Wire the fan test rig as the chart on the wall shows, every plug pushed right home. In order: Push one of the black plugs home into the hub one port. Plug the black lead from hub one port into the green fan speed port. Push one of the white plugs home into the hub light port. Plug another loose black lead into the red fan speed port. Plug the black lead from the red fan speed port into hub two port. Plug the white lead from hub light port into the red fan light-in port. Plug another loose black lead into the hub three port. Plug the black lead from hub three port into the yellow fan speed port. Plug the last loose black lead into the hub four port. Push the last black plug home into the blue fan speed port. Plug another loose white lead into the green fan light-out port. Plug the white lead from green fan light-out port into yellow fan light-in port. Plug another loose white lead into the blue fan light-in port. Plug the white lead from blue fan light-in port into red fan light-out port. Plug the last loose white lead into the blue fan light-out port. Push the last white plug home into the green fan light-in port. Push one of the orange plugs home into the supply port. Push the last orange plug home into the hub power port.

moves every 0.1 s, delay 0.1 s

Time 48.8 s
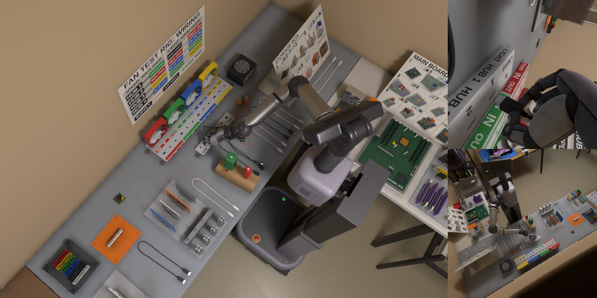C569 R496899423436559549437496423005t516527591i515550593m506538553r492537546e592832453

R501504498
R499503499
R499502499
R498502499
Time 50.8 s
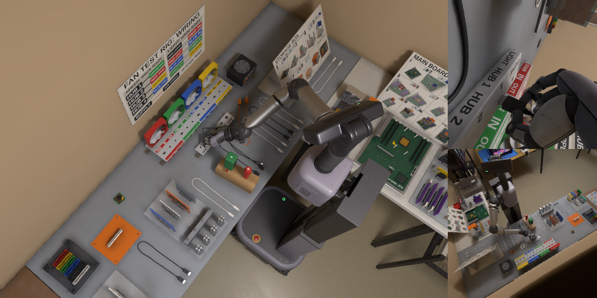C569 R496902422435558549437495423003t514530591i515554592m506538553r492536546e592835452

R498501497498499502500
R498503498497497502500
R498505498497498502500
R499505499497506502500
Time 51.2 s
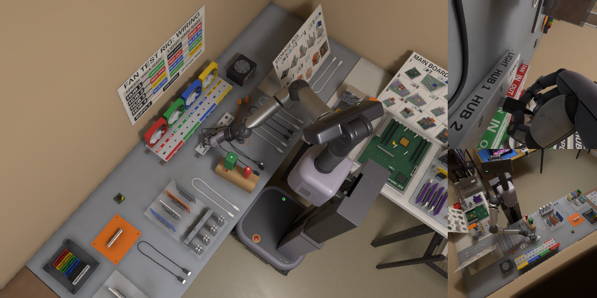C569 R496902422433557547438491422003t513531590i515554593m506538553r492536546e593838452

R499506499497510502500
R499505499498502502500t508528475i509466466
R499506499498493501500
R499506500499493500500
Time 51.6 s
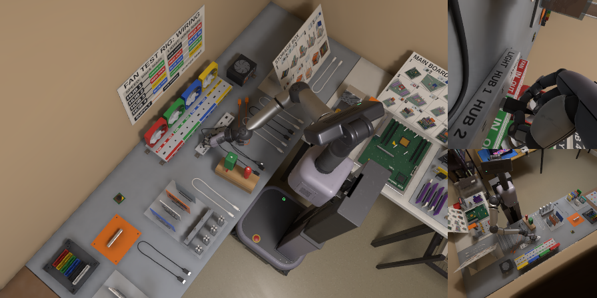C569 R496903422433557548435487425003t512531590i515555592m506538553r492536546e594840451

R499506499499498500500
hold
hold
hold
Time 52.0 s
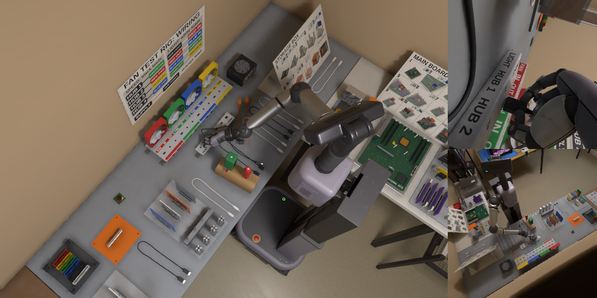C569 R496903422431557545438486423003t512531590i515555592m506538553r492536546e595841451

R499502499t508526479i509467472
R500501499t504514492i503481490e502502500
R500500499t500499500i500500501e502502500
R499500499500500498500t500498500i500502500e501499501
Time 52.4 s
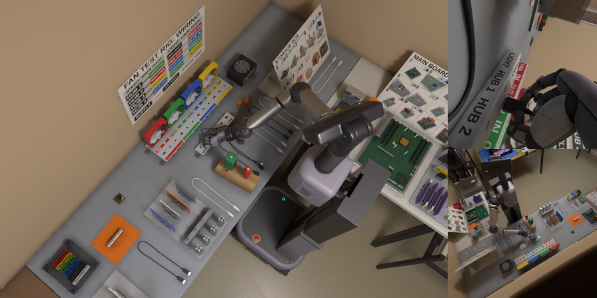C569 R496903422431557545438486423003t513530590i516554592m506538553r492536546e595841451

R499498499498499493500t500497500i499504500e492486503
R498494499497498487500t500496500i499505499
R497491498496497482500
R497491498495497480500t500495500i500499500m500499502r500499502
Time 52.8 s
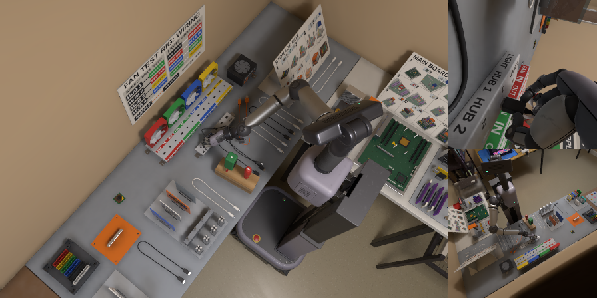C569 R496903422436564542438489422009t513527590i515558592m506538553r492536546e593837452

R498492499495497479500t501497500m500499504r500499504
R498493500495497480500m500499504r500499504
R499494501497498486500m500500505r500499504
R499496501t501499500i500499499m500500505r500499504
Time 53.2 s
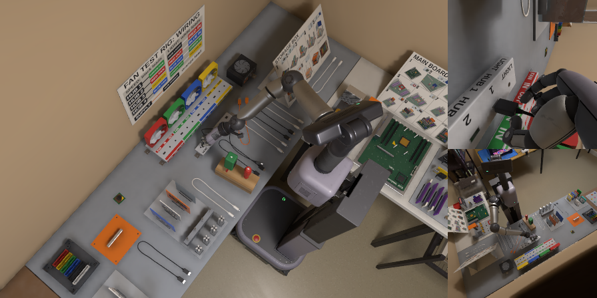C569 R495901421451580535440498420011t513523590i515557592m506537556r492535550e582820451

Rm500500504r500499504
Rt501504500i500495499m500500504r500500504
Ri500495500r500500502
Ri500495500
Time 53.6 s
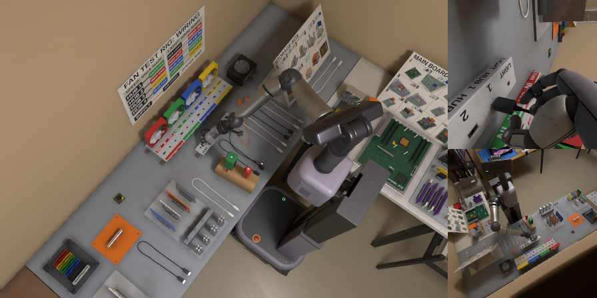C569 R495900422454582534440500420008t514524590i515554591m506536562r492534555e579815449

Rt500502500i500495500
Rt500502500i500495500
hold
Rt500502500i500498500
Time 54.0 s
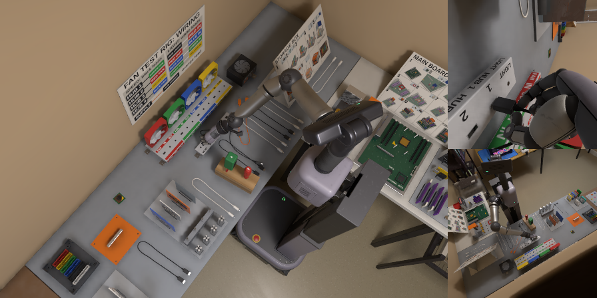C569 R495900422454582534440500420002t515528590i515548592m506536562r492534555e579815449

Rt500503500i500499500
Rt500503500i500500499
Rt500501500i500497499m499500500
Rt500503498i501494497m500500498r500500498
R500502499499500500500t501505497i502492497m500500497
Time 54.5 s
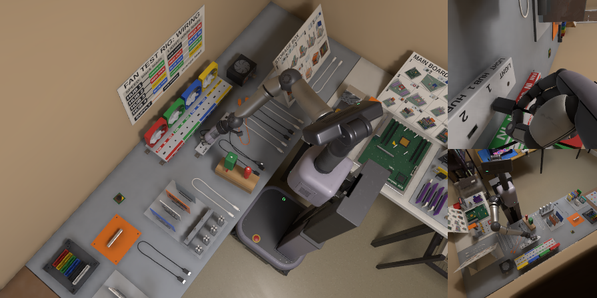C569 R495900422454582534440500420000t515531590i515547591m505536562r492534555e579815449

R501505500t501507496i502492496r500500497
R501507500498500501500m500500497
R502510501498500501500t501506497r500500498
R502512501498500501500t500506497m500500497r500500498
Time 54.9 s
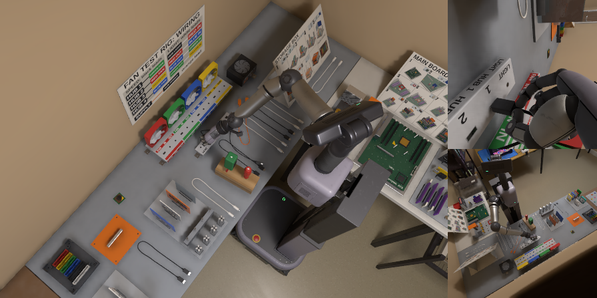C569 R495901421453582533440498420000t515531590i518545591m505536559r492534552e580816450

R502514502498500501500r500500498
R502516501498500501500t500507497m500500497r500500498
R502518501
R503518502499500500500m500500498r500501498
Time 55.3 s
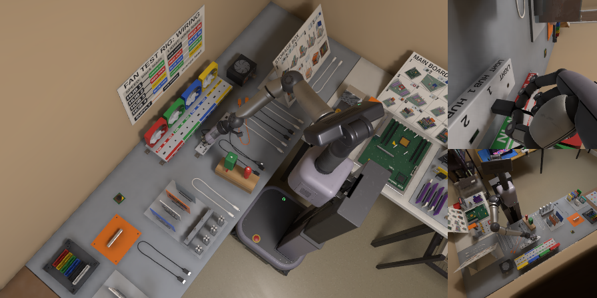C569 R495901421451581531440494420000t515529589i518544589m505536556r492534550e582820451

R503516501i499494499
R502512500502499497500t501505499i498497500m500500501r500500501
R501506501505499495500t501500500i498503502m500500505r500499504
R500500502506500495500t502497501i498508503r500500506
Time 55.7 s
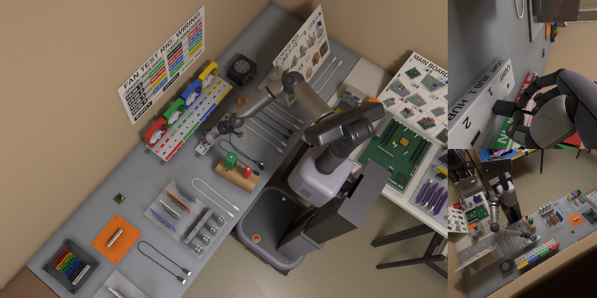C569 R495902421451581531440493420000t513529589i517544589m505536554r492535549e582821451

R500495502t502496501i498509503m500500505r500500505
Rt502495502i498510504m500501506
Ri498508502
R500497499t500499501i499502501m499501504
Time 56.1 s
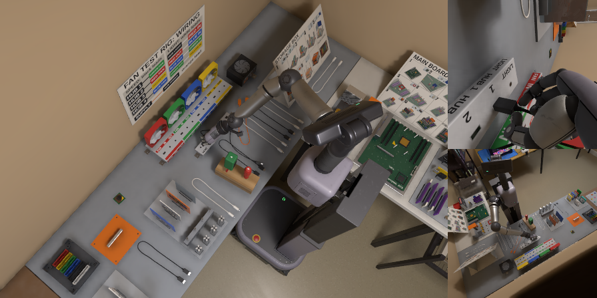C569 R495901422454582534440500420006t515526590i515553591m506536561r492534555e579815449

Ri500499500
hold
Ri501498499m500500501
R502495497i500498499
R506486494500500499500
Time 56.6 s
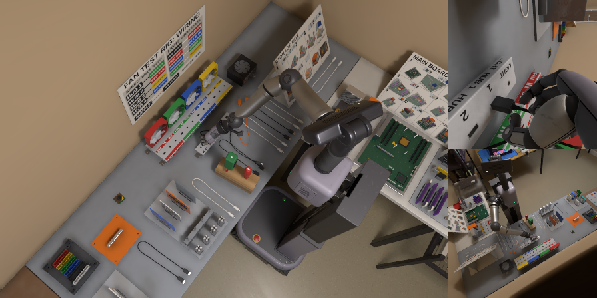C569 R495901422454582535440500420008t515525591i515555592m505537564r492534555e579814449

R510472492498501496500m500500499
R511458491495502492500
R509447492492504486500
R505442494490507481500m500500499
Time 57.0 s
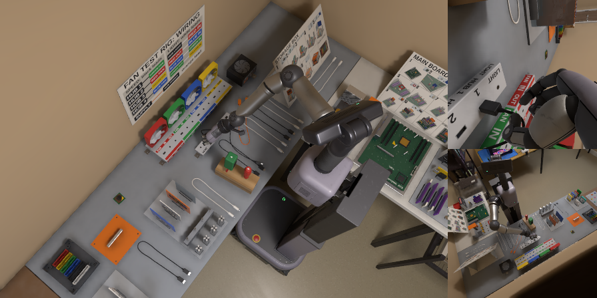C569 R498893420457584533439500421007t515525591i515554592m505537563r492534555e579805448

R501443498489508480500
R499450500489508482500e488437445
R499463501492506487500e491459456
R499478500495504492500e495478473
